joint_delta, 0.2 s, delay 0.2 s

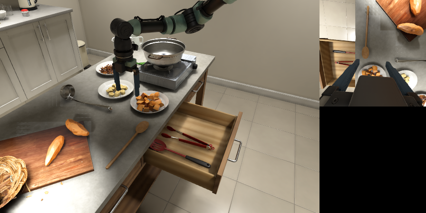R joints 122 49 -88 98 50 -96 -27, 224 -366 356, 0 0 -100, 0 -100 0, 80. Torso joints 809. Camera 809 83 813, -71 -37 -60, -46 89 0

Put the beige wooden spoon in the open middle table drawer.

R492487490487485515504500
